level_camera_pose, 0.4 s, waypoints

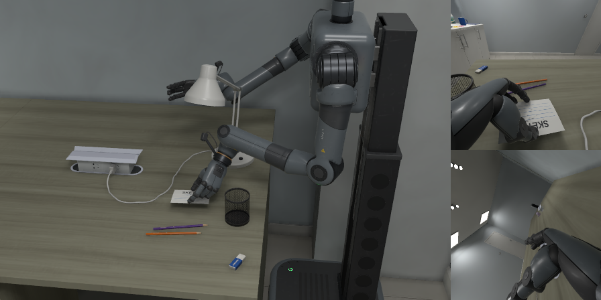R -166 780 1841, -27 -17 -95, -96 13 25, 96, tips 17 -13 122, 29 106 124, 6 107 125, -18 107 121. L -116 985 1435, -62 78 6, -1 -9 100, 34, tips 16 -12 124, 27 -81 125, 6 -45 63, -13 -42 57. Camera 1039, -1 49 87, 100 1 0
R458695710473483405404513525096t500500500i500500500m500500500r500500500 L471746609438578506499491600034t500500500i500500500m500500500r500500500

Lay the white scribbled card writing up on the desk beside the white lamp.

L485753620439578512509492599020t501490499i499510499
